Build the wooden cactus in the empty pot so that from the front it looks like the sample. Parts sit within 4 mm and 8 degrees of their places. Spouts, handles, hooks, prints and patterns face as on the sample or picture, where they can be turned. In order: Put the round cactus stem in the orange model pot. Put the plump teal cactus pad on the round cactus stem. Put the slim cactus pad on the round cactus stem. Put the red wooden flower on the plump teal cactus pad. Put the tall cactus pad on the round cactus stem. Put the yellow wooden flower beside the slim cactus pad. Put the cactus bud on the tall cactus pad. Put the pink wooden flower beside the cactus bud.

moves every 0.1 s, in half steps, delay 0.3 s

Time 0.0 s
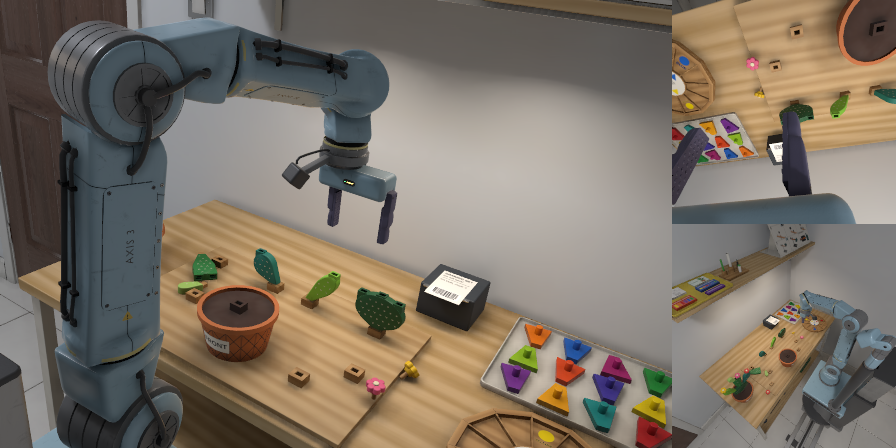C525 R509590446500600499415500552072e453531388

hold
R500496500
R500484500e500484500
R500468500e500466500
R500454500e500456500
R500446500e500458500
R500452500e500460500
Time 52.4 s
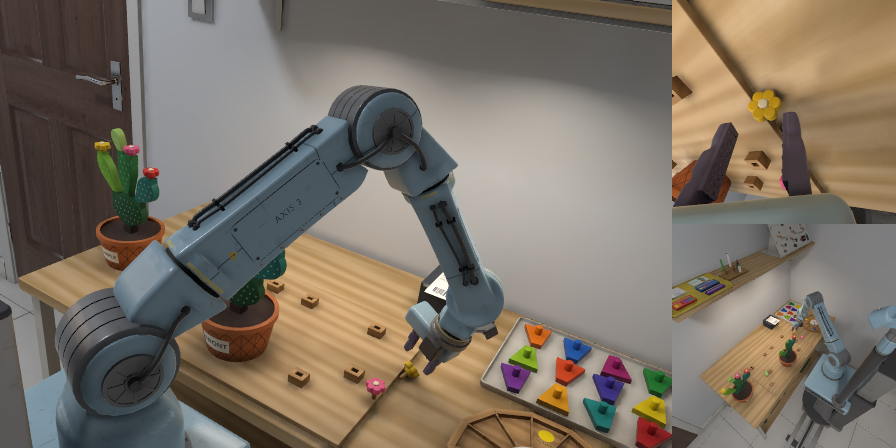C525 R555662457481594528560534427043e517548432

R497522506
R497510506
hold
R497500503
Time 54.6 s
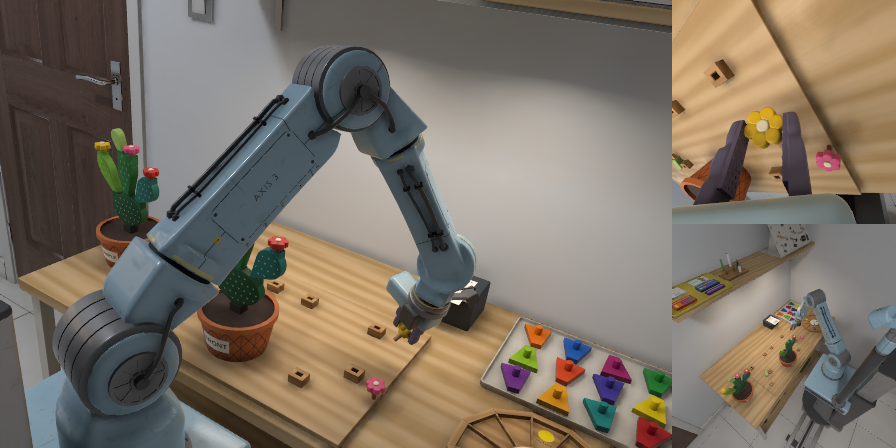C525 R545644463495594534558530425031e497529428

R436420540512518466500
R436426537509518466500
R442438532506518469500
R449450525506514475500
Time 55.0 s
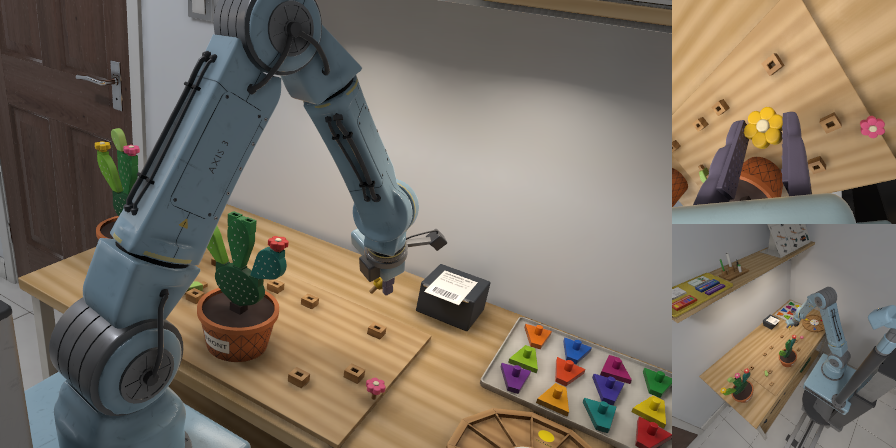C525 R531625471521589541554524419031e475515419

R453454524505512476500
R443450525503514472500
R426446527503518469500
R418446522503518469500
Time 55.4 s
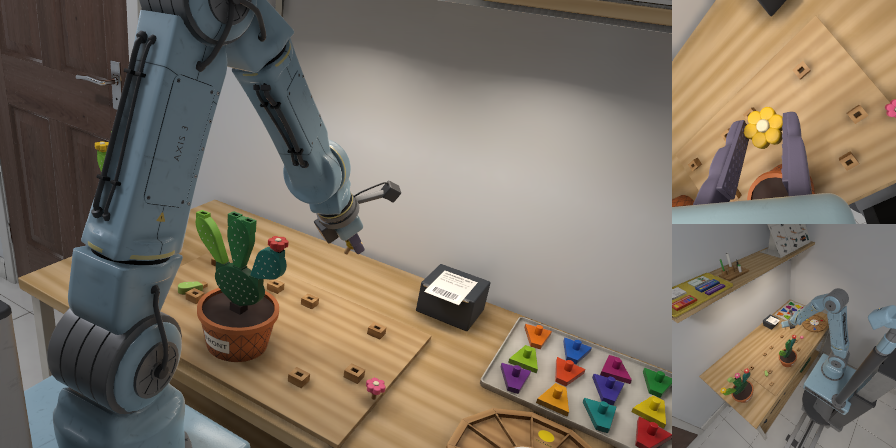C525 R519612478545579541548517414031e462510412

R414452517500516469500
R408458515500514472500
R402466509499512476500
R395474502497510480500
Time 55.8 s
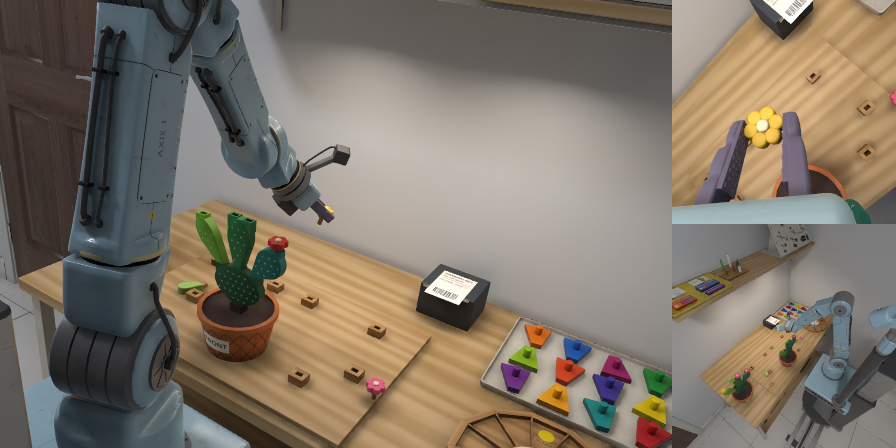C525 R503601483566566536540509409031e453509409

R390484496499508484500
R390496490500506492500
R394506486
R412514485
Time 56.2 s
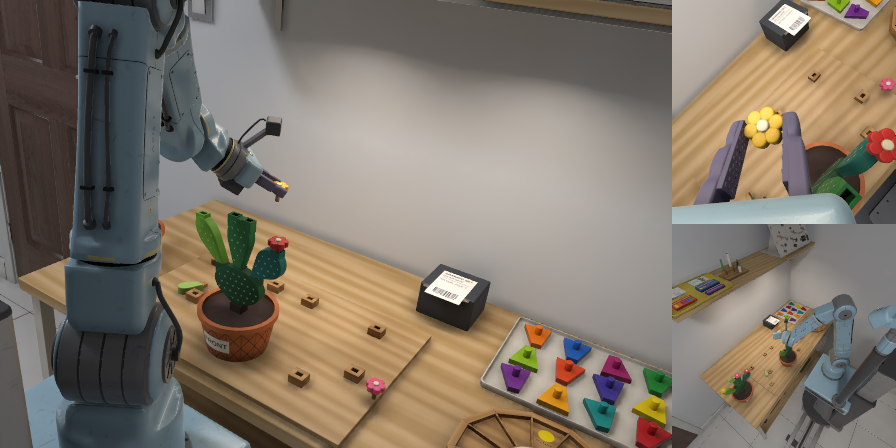C525 R480594484579554530534502406031e446509411

R432520485
R459520490e476506512
R480516494
R492510497
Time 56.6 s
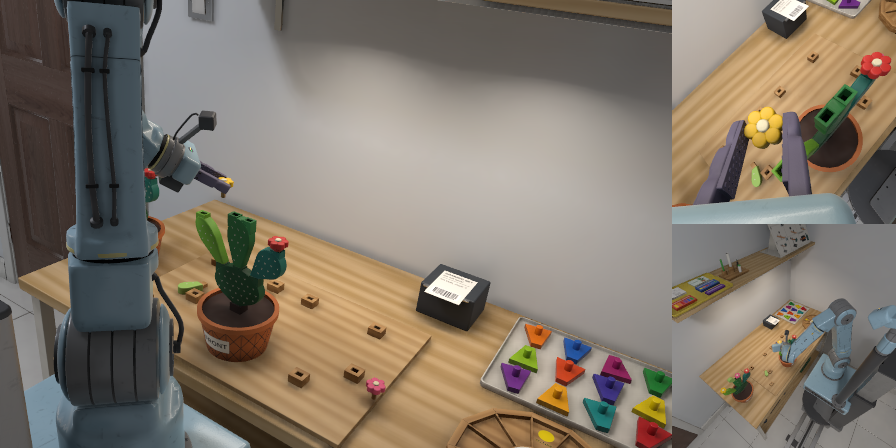C525 R459596480581552528532502405031e440510414

hold
hold
hold
hold
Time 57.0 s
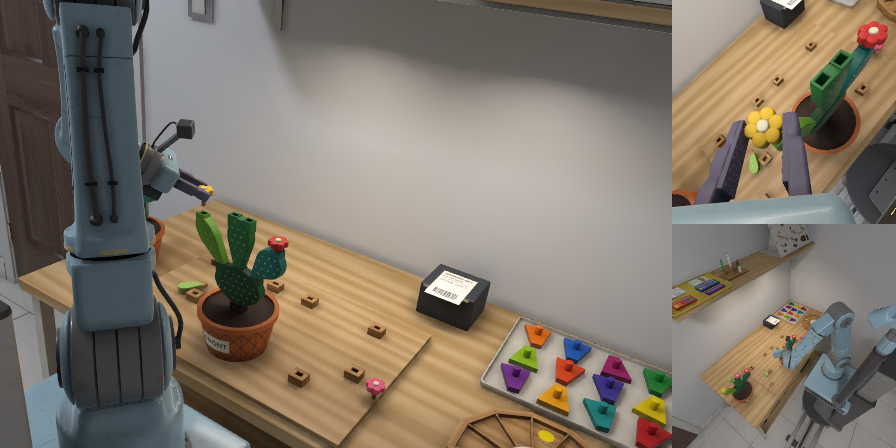C525 R455598479581552528532501405031e437511415

R501504501499500499500
R501510501
R500512500
R500512500
R500512500
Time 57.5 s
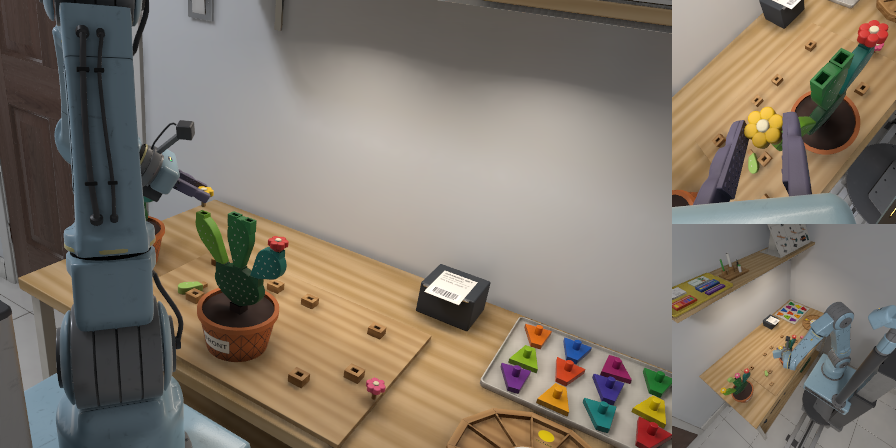C525 R455599479581551528532501405031e437511416

R500512500
R500510497
R501510499
R501512499
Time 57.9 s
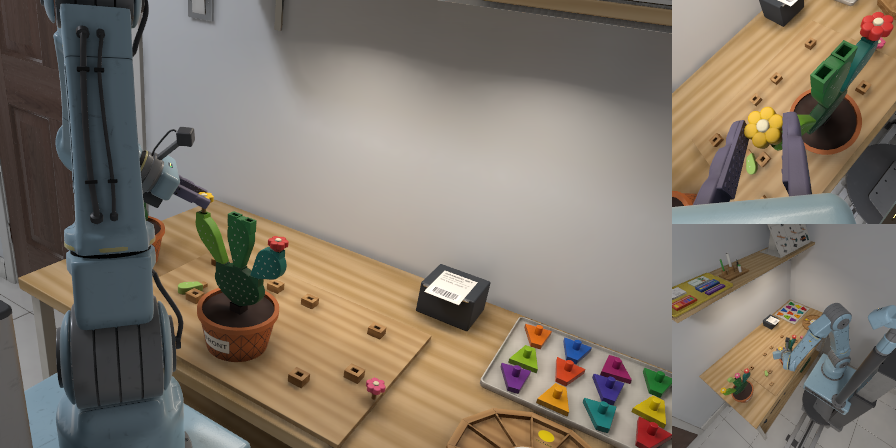C525 R455602479581551528532501405031e436512418

R500512497499500499500
R500512497
R501514496
R503512497
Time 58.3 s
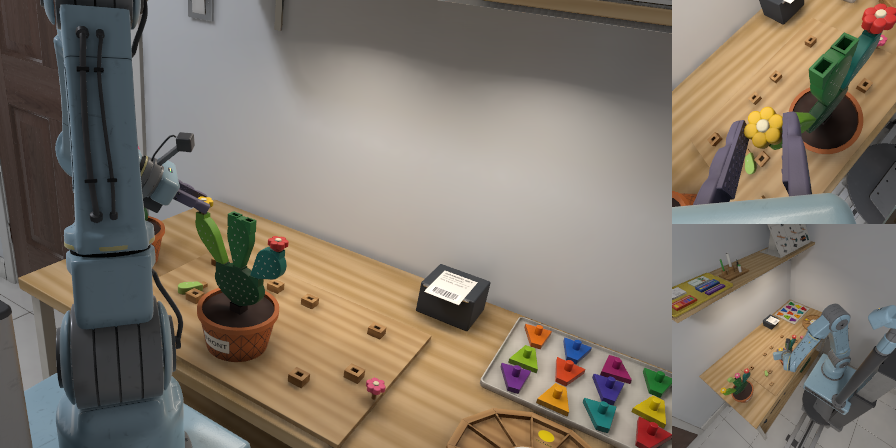C525 R455604479581551528532501405031e435513420

hold
hold
R503500500
R504498501501502501500
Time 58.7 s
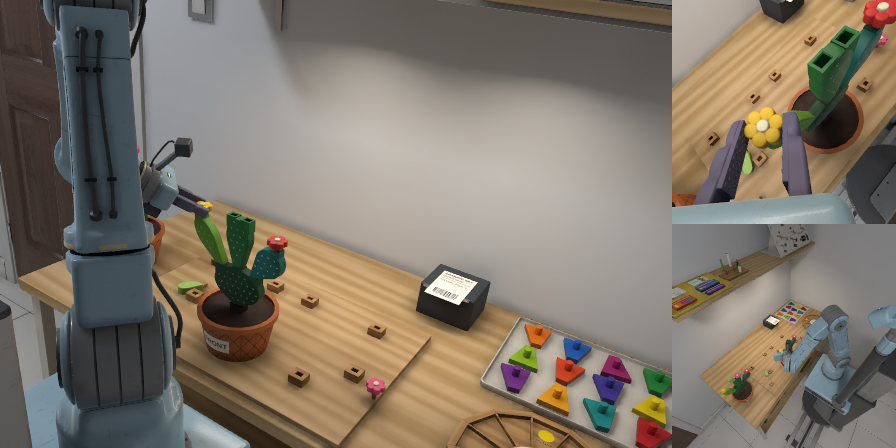C525 R454606479581551528532501405031e435513421

R504498501
R503498500501500501510
R500498500500500500509
hold
hold
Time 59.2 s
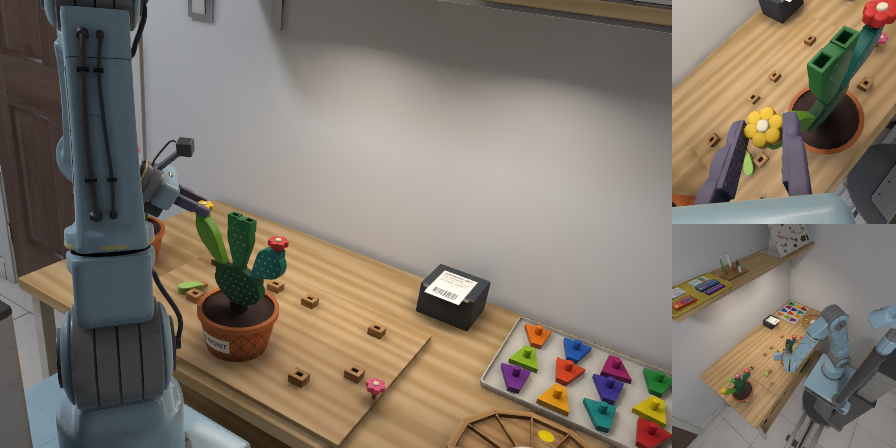C525 R455605479581551528532502405031e435513421

hold
hold
R490494496
R479486490
R470482490500492503500
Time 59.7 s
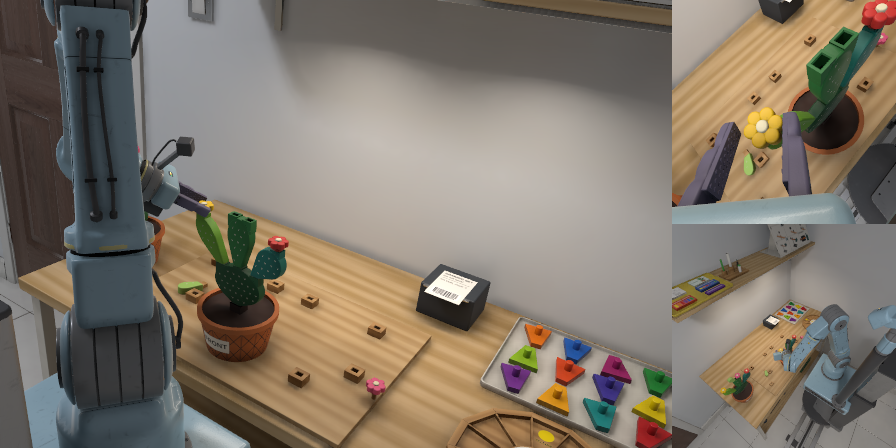C525 R455605479581551528532502405040e435513421

R463484497497480506500
R459488509494462508500
R456494521491444514482
R457500528488430517500
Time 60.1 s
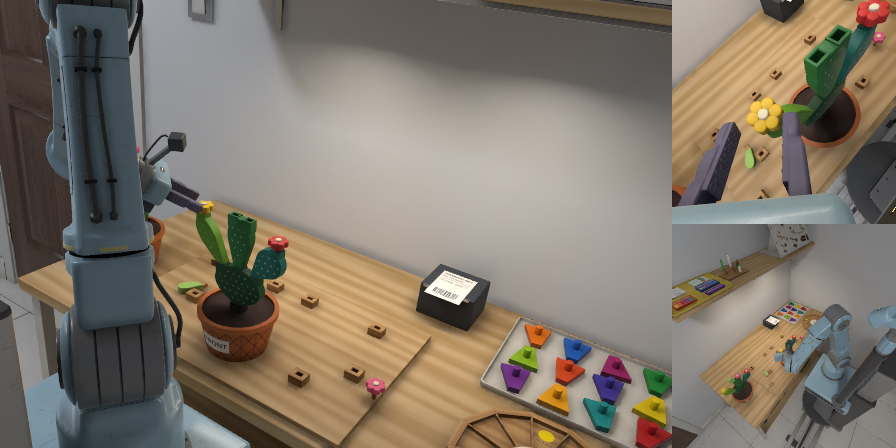C525 R450602477579552531536502407040e435511415

R459506532486424514500
R463512534484424513500
R467516535481424513500
R471520534480424508500
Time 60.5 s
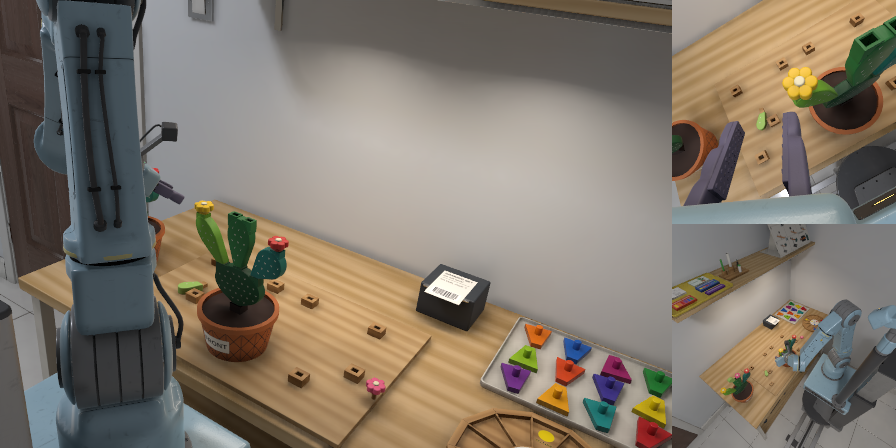C525 R440601482554562557572501431025e441508405

R476524535480424505500
R480528534477424503500
R485532534477424500500
R490536535479422496500
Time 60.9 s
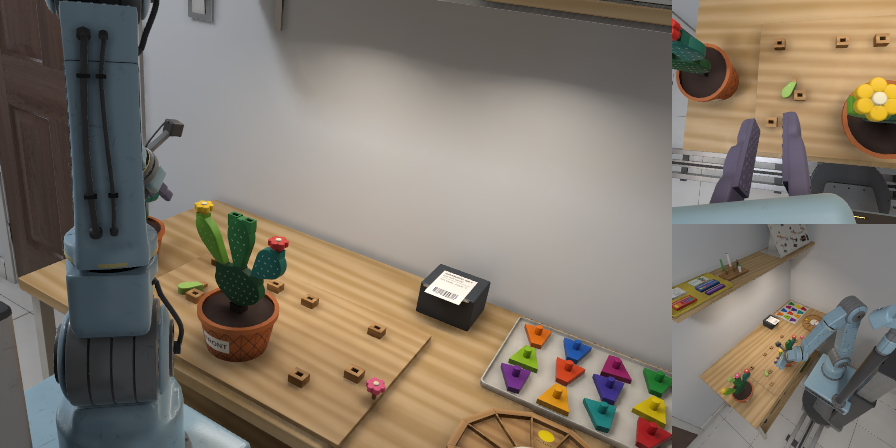C525 R433605489513574566598501481022e445508403

R494538534479422493500e518522578
R498542533480422491500e522528585
R504544533483424488500
R505546531485424484500
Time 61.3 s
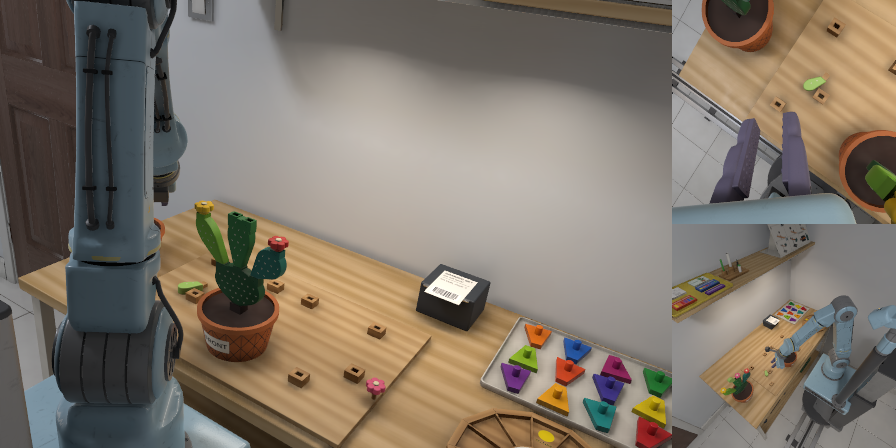C525 R430612496479584551593500538022e447511416

R510548530486424483500
R514550528490424482500
R517552528492424480500
R518554527496424479500
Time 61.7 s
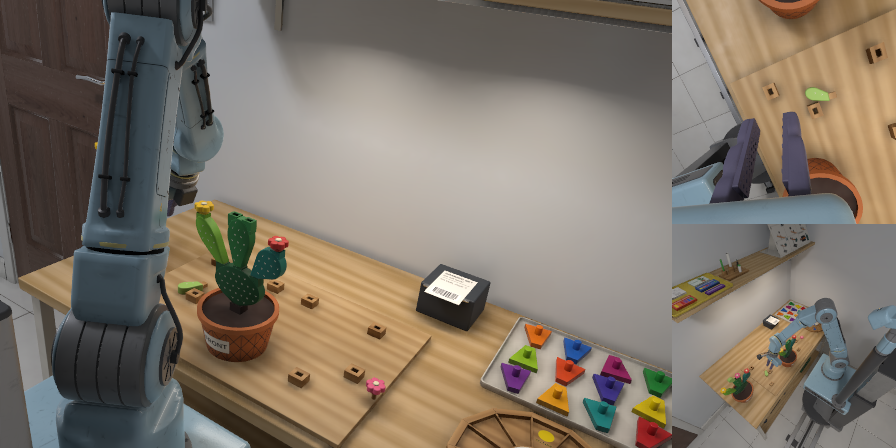C525 R430622503466591523556501583022e451519435

R522556526499424479500
R524558524502426479500
R527562524504426479500
R527562522509426480500
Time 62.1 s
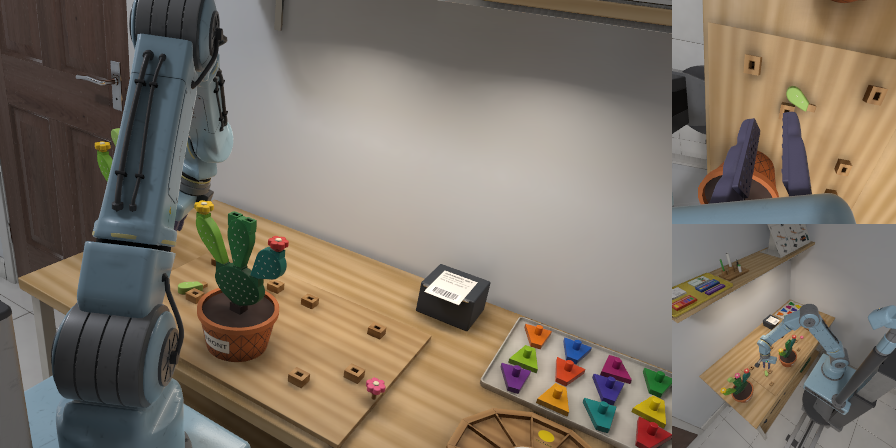C525 R434633509473596500502500600022e452529451

R528562517512428483500
R525558512511438486500
R521552507511450489500
R513540504507468493500
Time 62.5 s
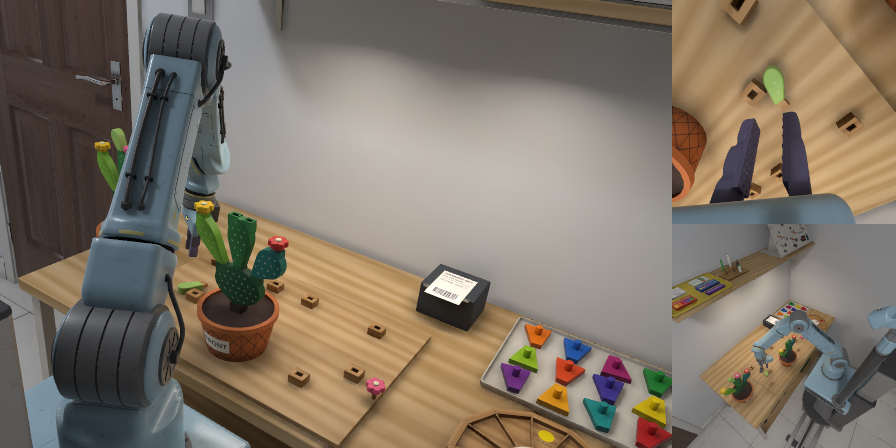C525 R440647514490599494447499585022e451539461

R507530501504482496500
R504516499
hold
R500500500500500500500
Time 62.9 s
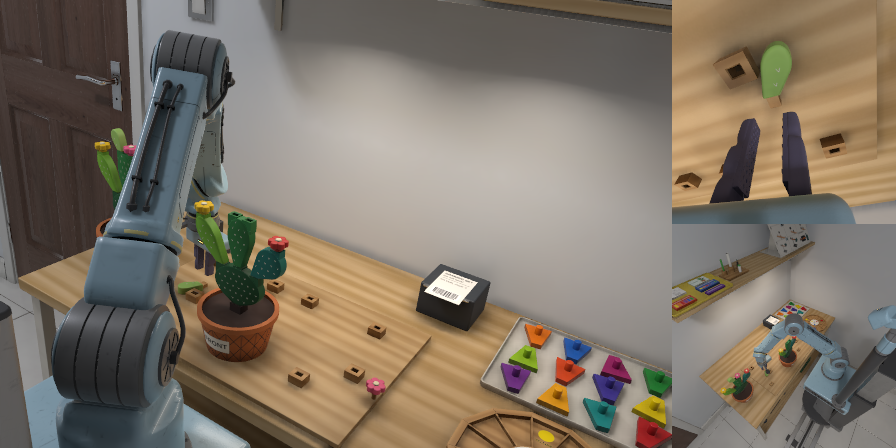C525 R444658516498600499422499563022e452543465

hold
hold
R500512500
R497528500
R497534500
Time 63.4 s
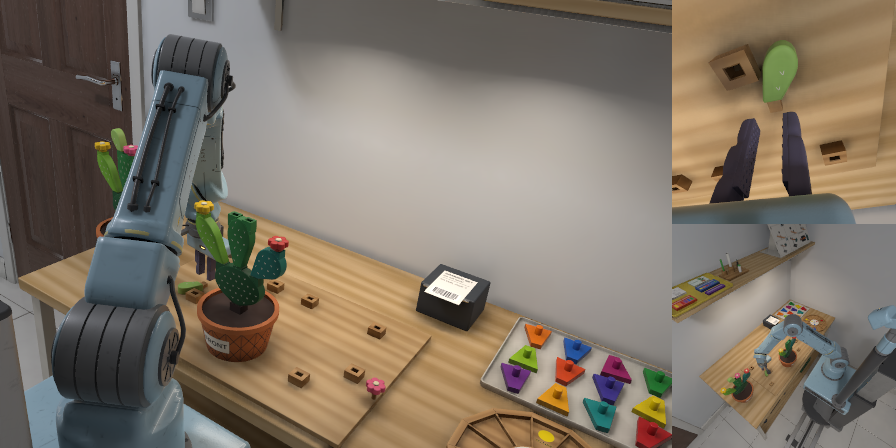C525 R445659516498600500421499561022e452544465

R499528499
R501516499
R503506497
hold
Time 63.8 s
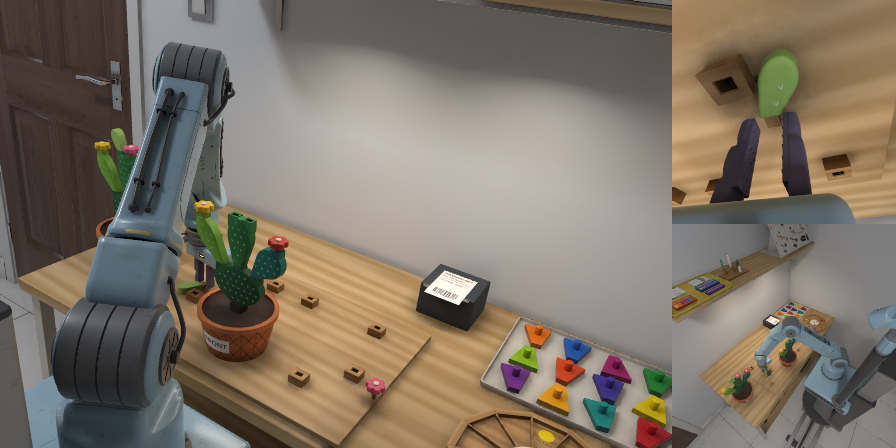C525 R444665516498600500421499561022e451547468

hold
R500500500500500500478
hold
hold
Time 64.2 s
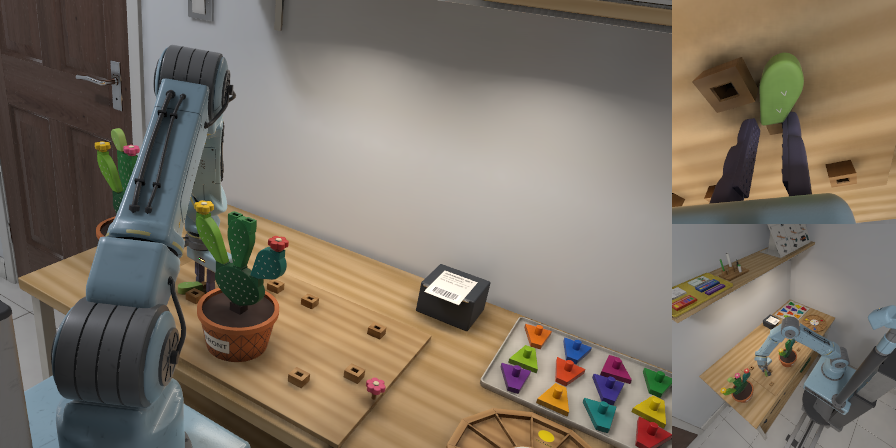C525 R444666515498600500421499561022e452548468

hold
hold
hold
R499492501
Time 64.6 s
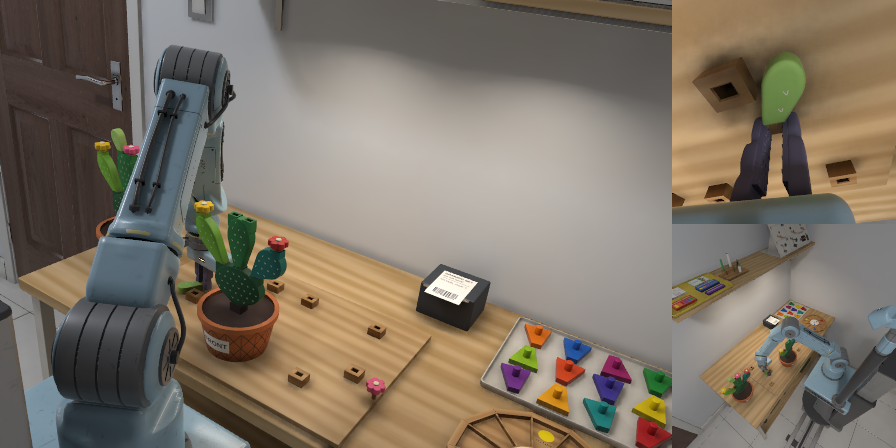C525 R444666515498600500421499561011e452548468

R496486504
R489488511
R483496517
R481504518
R483508514
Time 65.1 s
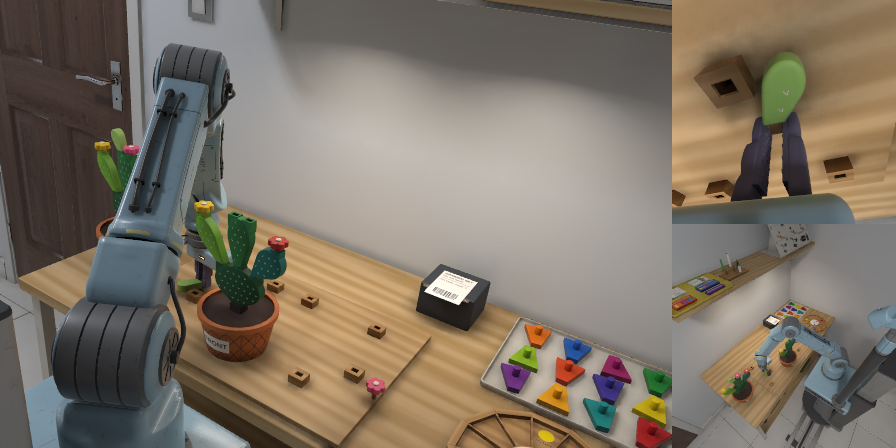C525 R444664516498600500421499561011e451547468

R487510510
R494508506500500500511
hold
hold
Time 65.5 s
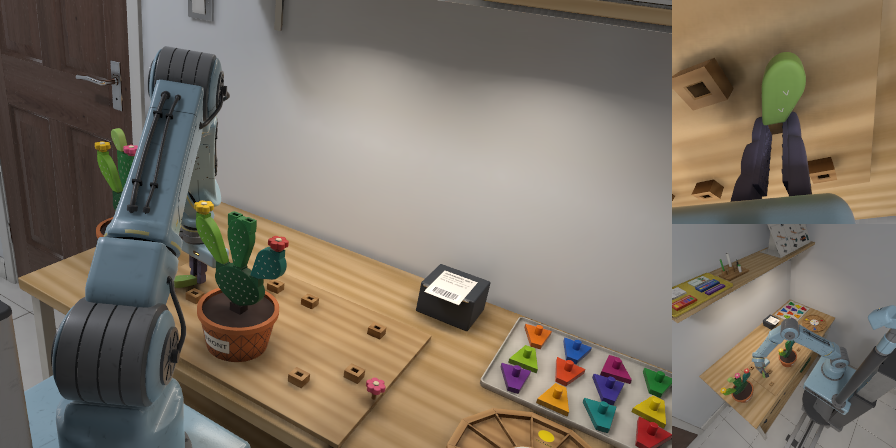C525 R440665519498600500421499561011e448549470

R500500500
hold
hold
R499488501
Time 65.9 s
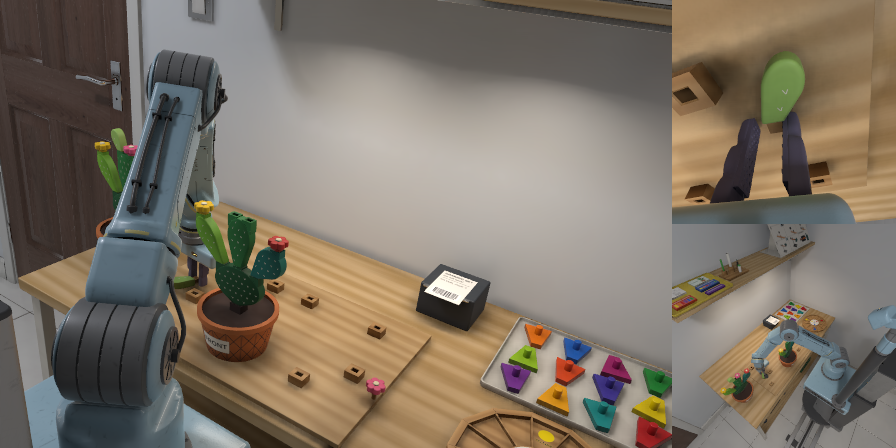C525 R440666520498600499421499561022e448550470

R496476501501500499500
R492470497504504496500
R486470491510512490514
R480470488519520482500e433464465
R476472490526528475500e407468462
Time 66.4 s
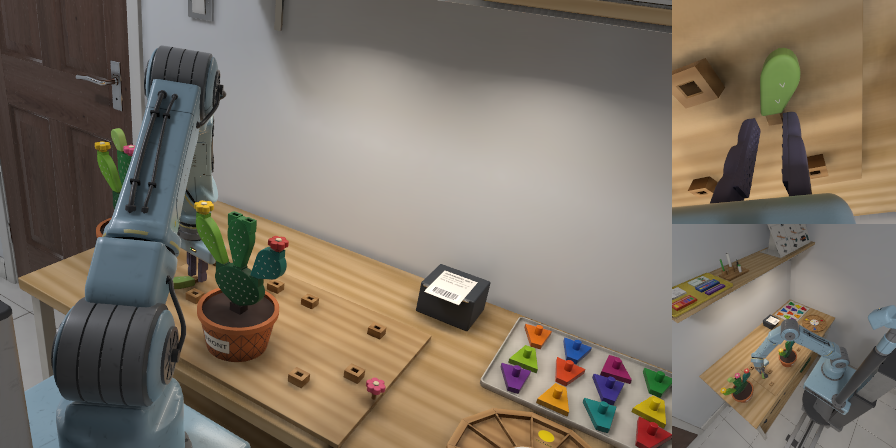C525 R439661520500600501422499562022e447547468

R475480494527532471500e387484462
R476488498526532469500e380504466
R477496500526532466500e373524470
R479502498524534462500e367542473
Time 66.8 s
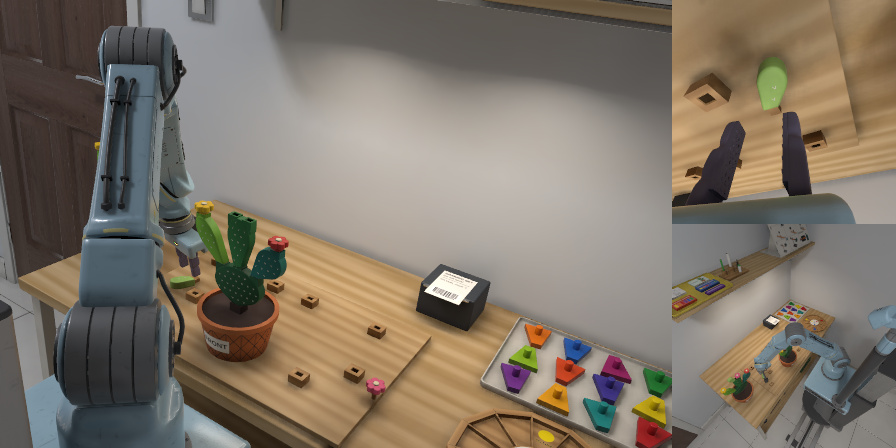C525 R434656518519597516435500576036e428541460

R479512496520532463500e377558477
R482518493516528468500e396564479
R486518491512520478500e427552485
R492514491507510487500e455534491
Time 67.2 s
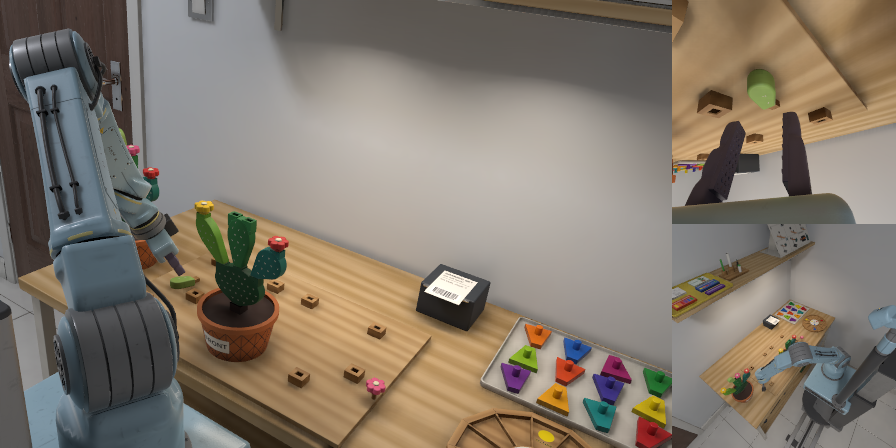C525 R430657517548584524455500589036e401549454

R499508496503504494500e479516496
hold
hold
hold
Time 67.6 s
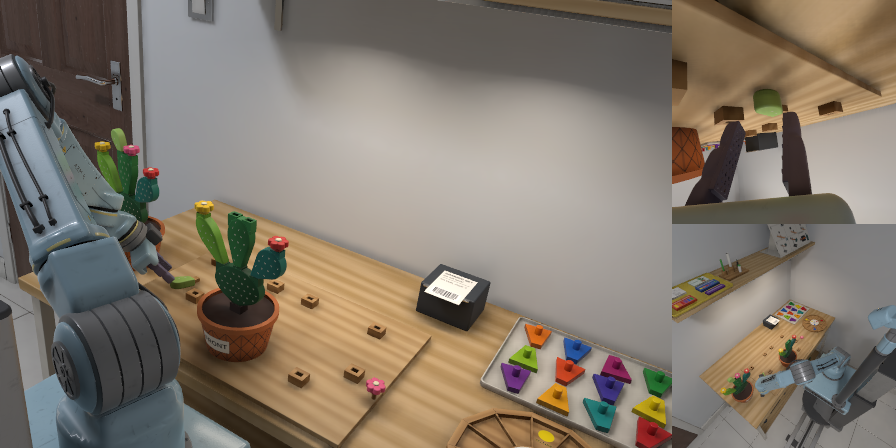C525 R428659515560577523464499593036e390557452

R508514503497502500500
R520528506
R521528507
R516520504
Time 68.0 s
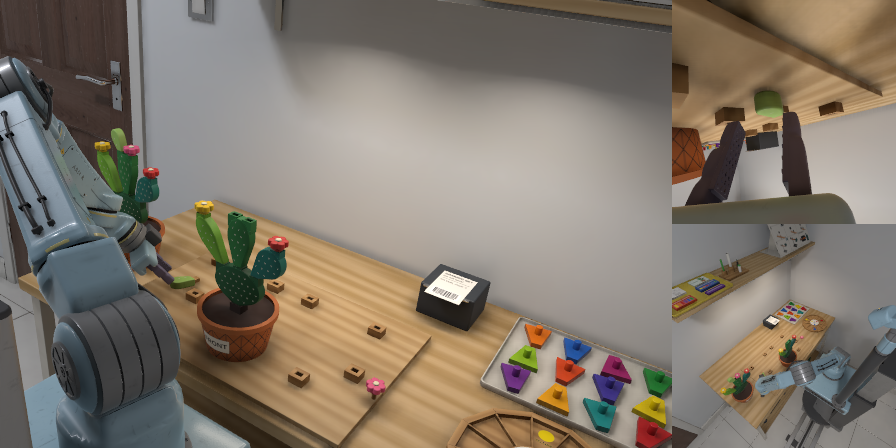C525 R428661516560577522465500594036e390558453

R510512502
R506504497
hold
hold
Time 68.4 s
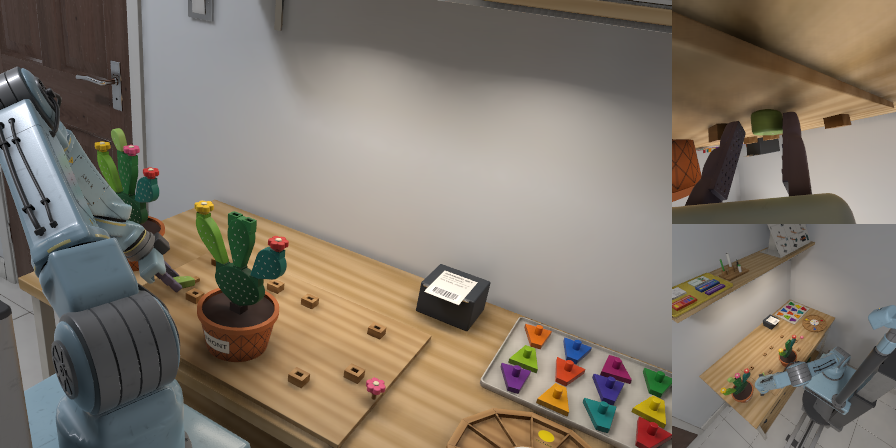C525 R432666517560577522465501594036e391562456

R500500500500500500480
hold
hold
hold
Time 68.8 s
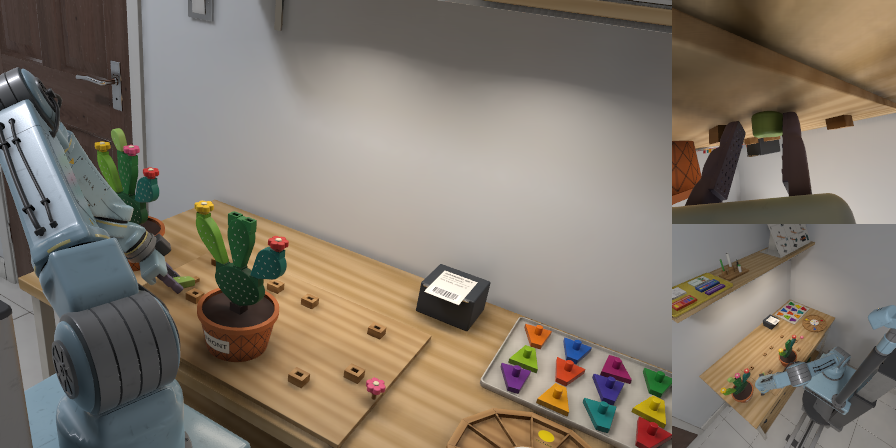C525 R432665516560577522465501594034e391561456

hold
hold
hold
hold
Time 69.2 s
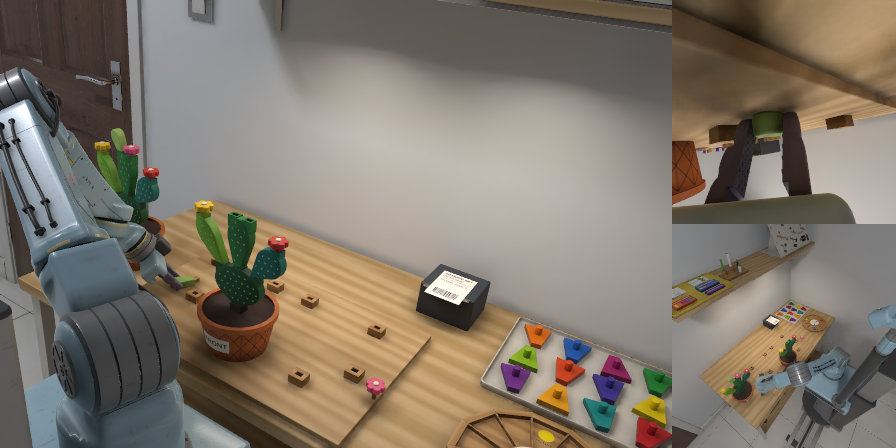C525 R432665516560577522465501594025e391561456

R500486500
R501468499499500501500
R511442492491500508500
R523420483480498514500
R531402475470498521500
R530396471466498525500
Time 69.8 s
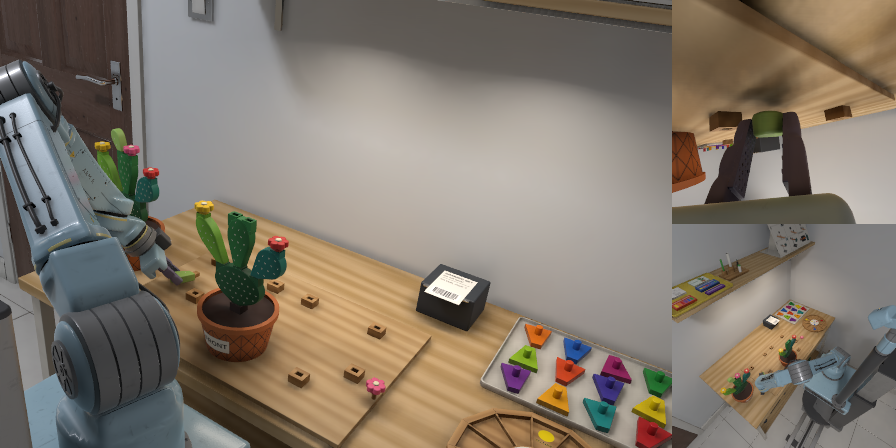C525 R433659516558579520465502594025e395554454

R531392469461498529500
R529392466459498529500
R529392464457498531500
R529394461456498532500
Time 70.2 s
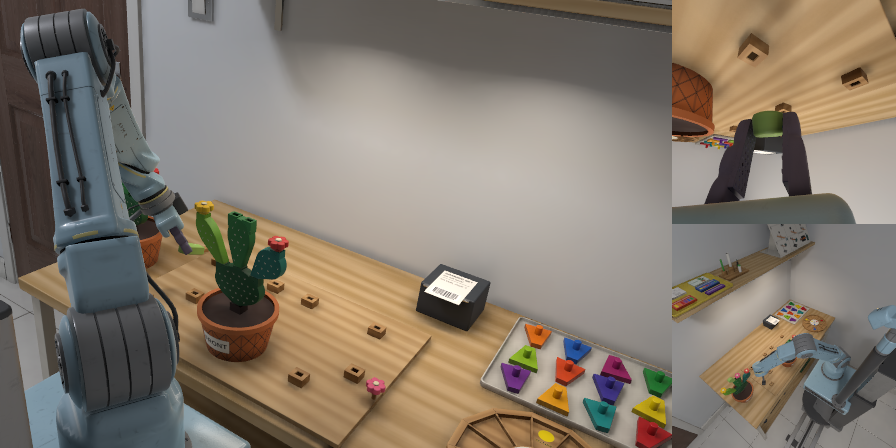C525 R439636510543590500461518590025e420534450

R527400459453496532500
R526406458453496532500
R529416455454498531500
R529424452454498531500
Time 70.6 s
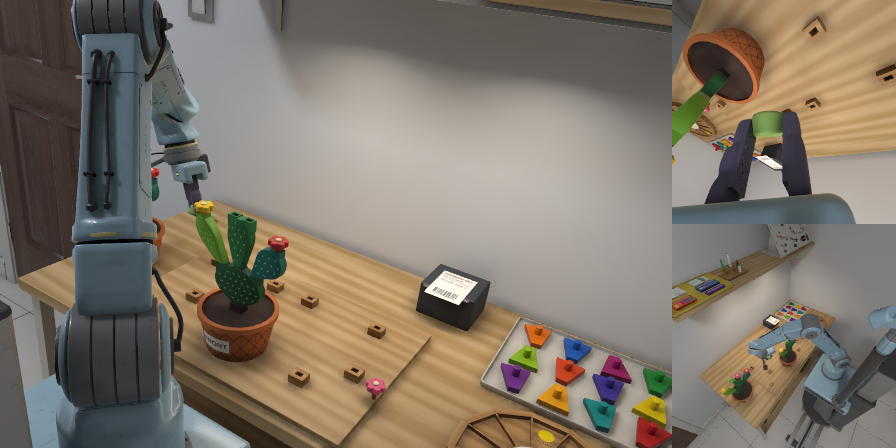C525 R445613502521593470453536580025e437526445

R533436448454498531500
R539446442452498531500
R542458437452498531500
R540480441459498526500
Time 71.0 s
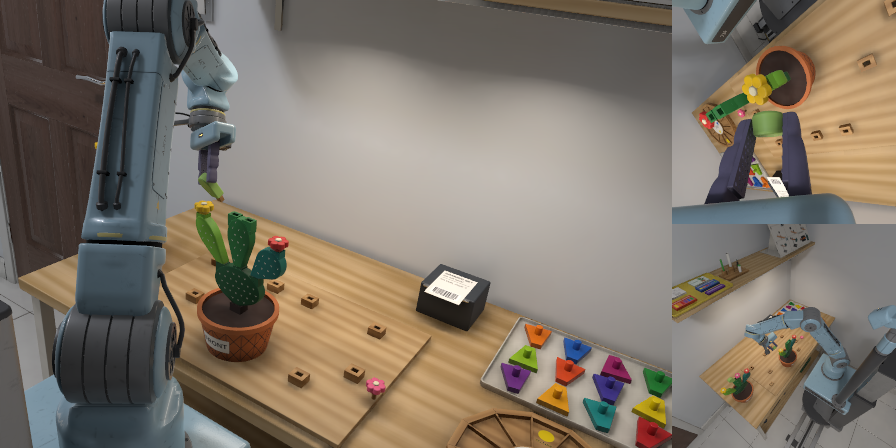C525 R452596491502581441442549565025e446525445

R536494448467498521500
R529504464477498514500
R516506479487498507500
R506504492494500503500
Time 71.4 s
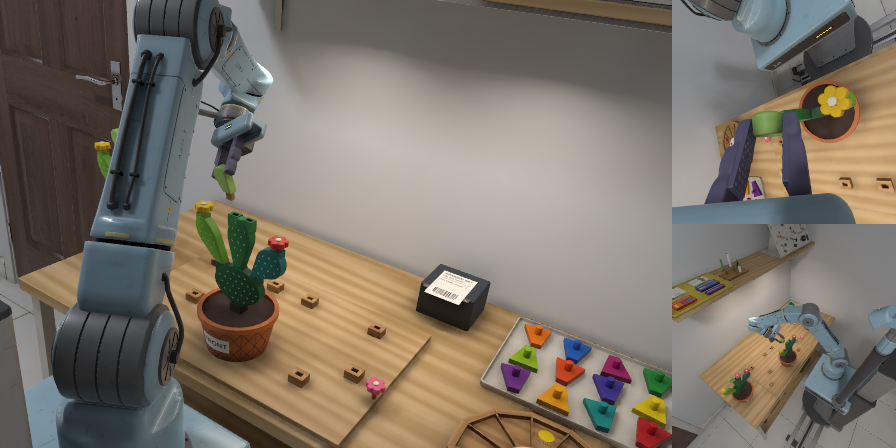C525 R461590479489559420430553548025e454526446

hold
hold
R500500500
R500502500
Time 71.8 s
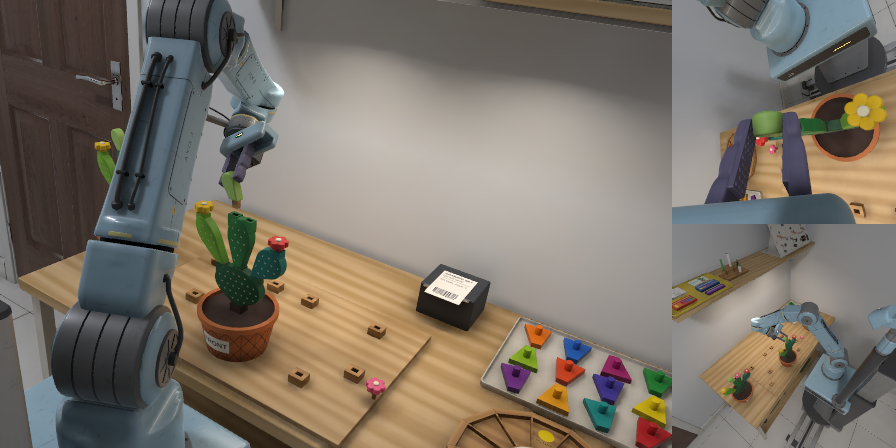C525 R463590476487553416428553545025e456526446

R500506500
R497510500499498499500
R497512500
R500512500
R501510499
R500510500
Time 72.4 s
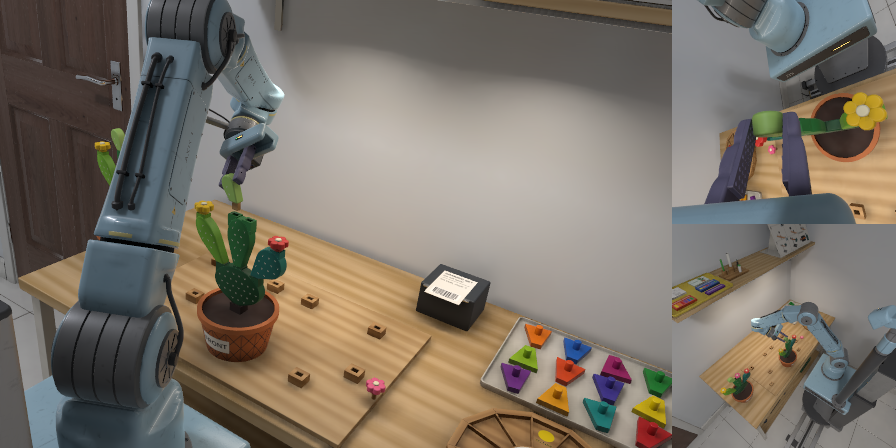C525 R463592476488553416428554544025e456527447

R499512501
R500512500
R501512499
R500512500
